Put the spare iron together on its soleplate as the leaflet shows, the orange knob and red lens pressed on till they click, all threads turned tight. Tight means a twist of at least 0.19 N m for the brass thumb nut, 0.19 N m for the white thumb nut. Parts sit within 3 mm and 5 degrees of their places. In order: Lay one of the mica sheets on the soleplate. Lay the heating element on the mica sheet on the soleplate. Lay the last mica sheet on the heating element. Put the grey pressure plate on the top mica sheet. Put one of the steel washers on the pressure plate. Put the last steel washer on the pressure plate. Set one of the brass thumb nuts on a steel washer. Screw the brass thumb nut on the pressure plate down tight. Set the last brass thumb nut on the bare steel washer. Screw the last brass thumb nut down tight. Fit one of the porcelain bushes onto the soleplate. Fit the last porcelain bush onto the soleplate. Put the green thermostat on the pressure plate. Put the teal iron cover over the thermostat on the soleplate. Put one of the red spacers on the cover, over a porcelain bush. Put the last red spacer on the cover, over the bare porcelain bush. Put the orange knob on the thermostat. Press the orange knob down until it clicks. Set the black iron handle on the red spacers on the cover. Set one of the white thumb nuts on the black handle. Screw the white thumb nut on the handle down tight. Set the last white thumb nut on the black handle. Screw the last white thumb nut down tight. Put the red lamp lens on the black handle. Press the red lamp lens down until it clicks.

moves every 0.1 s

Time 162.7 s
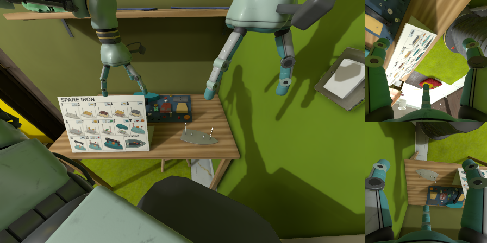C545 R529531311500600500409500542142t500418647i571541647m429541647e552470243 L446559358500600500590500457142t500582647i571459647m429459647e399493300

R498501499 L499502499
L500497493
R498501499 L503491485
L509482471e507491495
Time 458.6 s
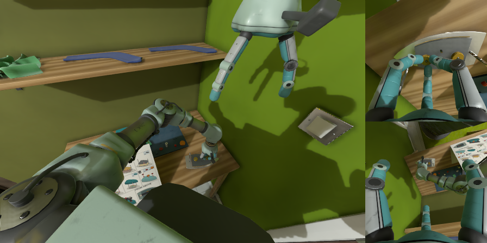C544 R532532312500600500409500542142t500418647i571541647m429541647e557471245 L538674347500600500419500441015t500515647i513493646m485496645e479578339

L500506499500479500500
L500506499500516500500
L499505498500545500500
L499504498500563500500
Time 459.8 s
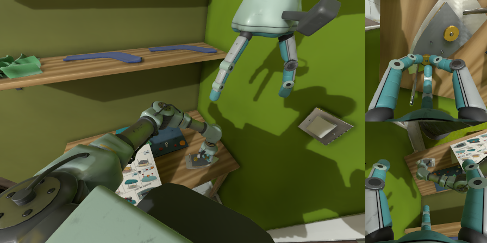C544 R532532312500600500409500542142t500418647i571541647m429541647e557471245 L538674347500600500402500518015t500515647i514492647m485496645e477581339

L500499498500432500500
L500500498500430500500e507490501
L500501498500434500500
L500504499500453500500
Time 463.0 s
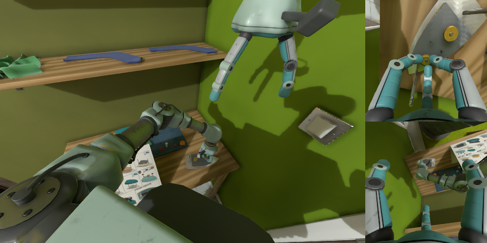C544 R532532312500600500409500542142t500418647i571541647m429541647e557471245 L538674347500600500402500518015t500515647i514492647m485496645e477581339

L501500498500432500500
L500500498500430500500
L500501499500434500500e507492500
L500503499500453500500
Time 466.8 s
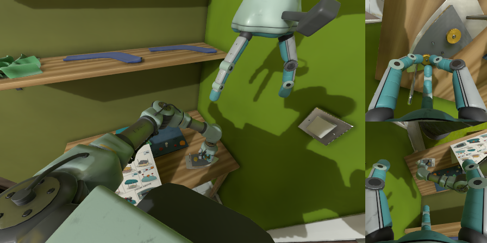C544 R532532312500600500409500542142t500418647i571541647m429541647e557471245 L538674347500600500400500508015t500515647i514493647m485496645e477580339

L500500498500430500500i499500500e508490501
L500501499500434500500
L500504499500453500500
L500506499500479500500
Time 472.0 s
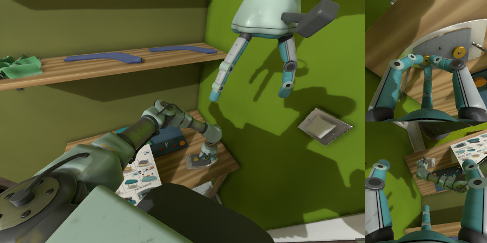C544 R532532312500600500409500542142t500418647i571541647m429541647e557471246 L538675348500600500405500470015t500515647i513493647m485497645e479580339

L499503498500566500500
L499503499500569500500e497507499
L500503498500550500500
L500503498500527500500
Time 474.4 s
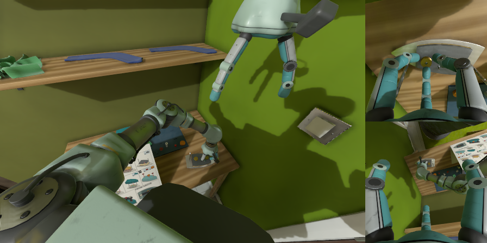C544 R532532313500600500409500542142t500418647i571541647m429541647e558472247 L539675348501600501427501431027t500523647i520488647m484491644e481579339

Lm476480508
L498509499m476479508
L497509497m475479508
hold
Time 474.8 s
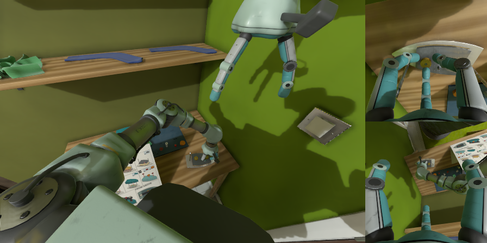C544 R533532313500600500409500542142t500418647i571541647m429541647e558472247 L539675348501600501427501431030t500523647i520488647m481489645e481579340

Lm476480506
Lm477481505
Lm477482505
Lm477484505
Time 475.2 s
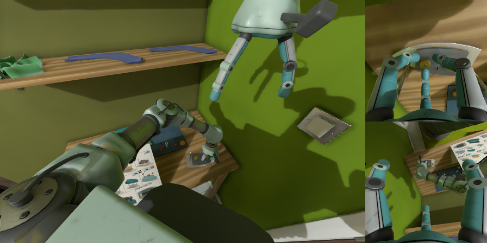C544 R533532313500600500409500542142t500418647i571541647m429541647e558472247 L539675348500600501427501431033t500523647i520488647m478485647e481578340

L496512500
Lt500498500m481487505
Lt500494499i496502500m503503502
Lm508506500
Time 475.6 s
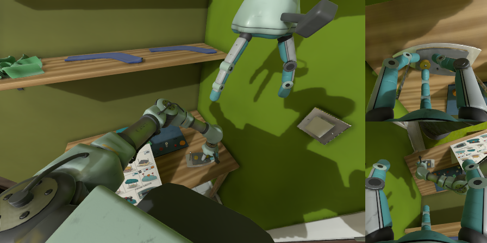C544 R533532313500600500409500542142t500418647i571541647m429541647e558472247 L539675348500600502427502431031t500521647i520488647m478485647e481578340

Lt500495500i496502500m504504500
Li496503500m503504500
Li497502500
Lm500502502
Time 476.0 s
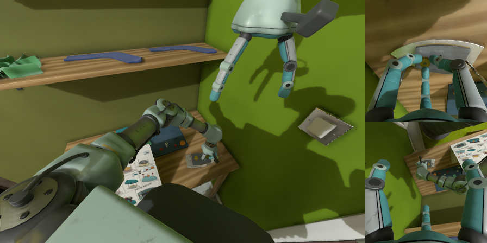C544 R532532312500600500409500542142t500418647i571541647m429541647e558471246 L539675348500600502427502431019t500516647i515491647m484489644e480578339

hold
hold
L498511494498501501500
L498513494498503501500m497500503
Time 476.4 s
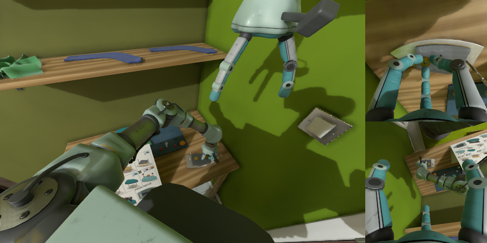C544 R532532312500600500409500542142t500418647i571541647m429541647e558471246 L538675348500600502427501431017t500516647i514492647m486490644e480578339

L498514494498511501500t500497498i495503498m499501501
L498514494498521500500t500494497i493504496m501502500
L498513494498530500500i493504497
L498512494498535500500
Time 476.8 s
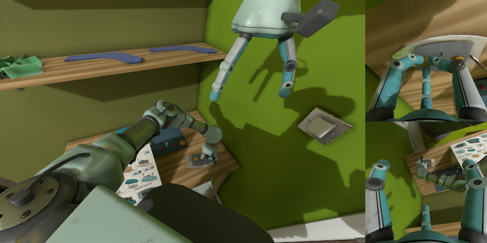C544 R532532312500600500409500542142t500418647i571541647m429541647e558471246 L539676348501600502416501446013t500514645i512493645m485493642e480580339

L497512495498529501500t500496499
L497512495498518501500
hold
hold
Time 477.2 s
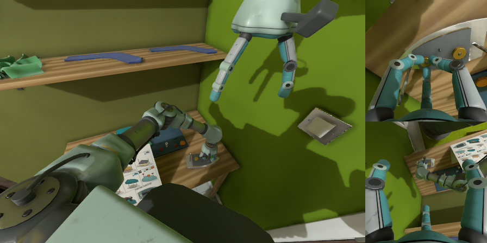C544 R532532312500600500409500542142t500418647i571541647m429541647e558471247 L539676348501600501405501469013t500514646i512494645m485493642e479581339

hold
L498507495
L498502495
L498497496
L498494496m503500501
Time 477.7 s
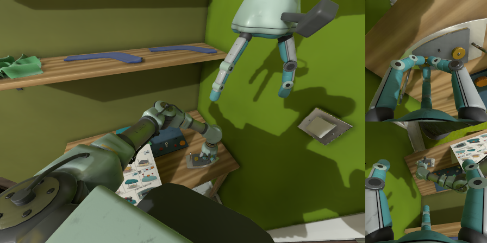C544 R532532312500600500409500542142t500418647i571541647m429541647e558471246 L538675347500600501405500470011t500511645i510494645m484492644e479580339

Lt500498499i495503497m505501499
L499496498500501500500t500506502i505497502m500500503
hold
hold
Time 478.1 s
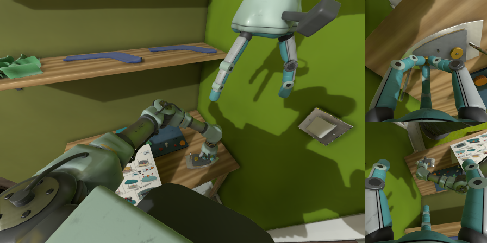C544 R532532312500600500409500542142t500418647i571541647m429541647e557471245 L538674347500600500404500470013t500514646i511493646m486492646e478579339

hold
hold
hold
L499492499t500508500i506496500m494496500e501489503
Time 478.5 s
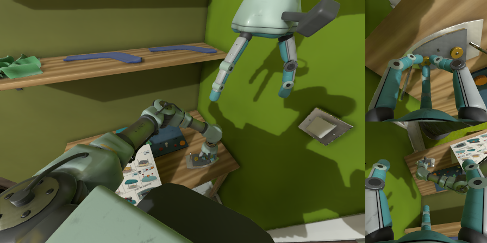C544 R532532312500600500409500542142t500418647i571541647m429541647e557471245 L538674347500600500404500470016t500516647i514492647m486492647e478579339

L499483499
L499473499i505497500
L500469498
L500466498
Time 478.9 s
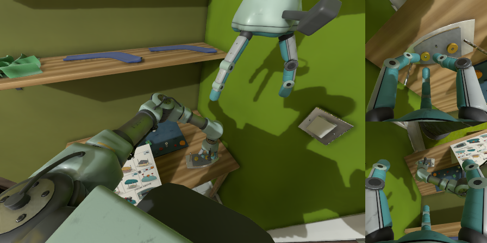C544 R532532312500600500409500542142t500418647i571541647m429541647e557471245 L538666347500600500404500471030t500524647i520488647m480489647e477572341

L500466499
L500471499
L500478499
L500487499
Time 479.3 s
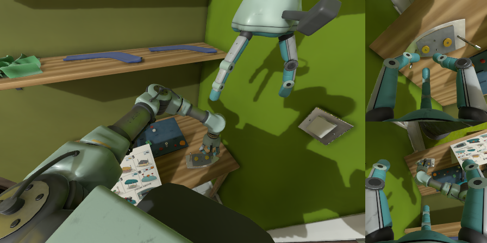C544 R532532312500600500409500542142t500418647i571541647m429541647e557471245 L538655347500600500404500470031t500524647i520488647m480488647e475565343

L500494499
hold
hold
hold
L502506502
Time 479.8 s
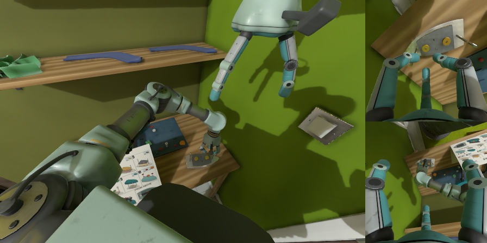C544 R532532312500600500409500542142t500418647i571541647m429541647e557471245 L538654347500600500404500471031t500524647i520488647m480488647e475563343

L503512504
L503520504
L502524502
L500528500
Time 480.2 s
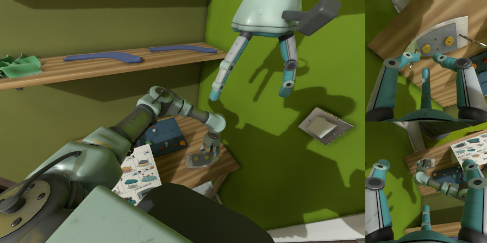C544 R532532312500600500409500542142t500418647i571541647m429541647e557471245 L539659348500600500404500471031t500524647i520488647m480488647e477568342

L499528499
L499529498
L500528499
L500525499
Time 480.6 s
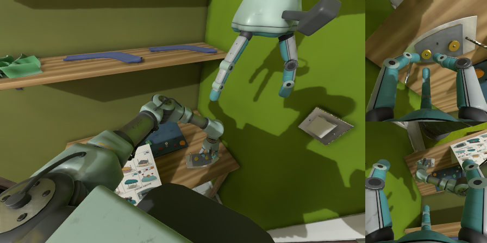C544 R532532312500600500409500542142t500418647i571541647m429541647e557471245 L539669348500600500404500471031t500524647i520488647m480488647e478575340

L500521499
L500513499
hold
hold
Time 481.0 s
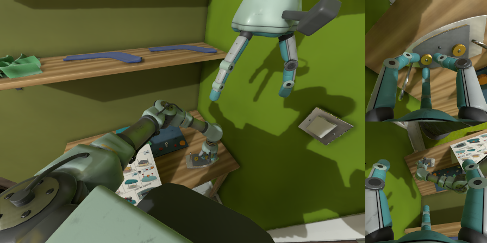C544 R532532312500600500409500542142t500418647i571541647m429541647e557471245 L539674348500600500404500470031t500524647i520488647m480488647e479580339

hold
L500502498500497500500t500499500
L500504499500491500500
L500507499500472500500
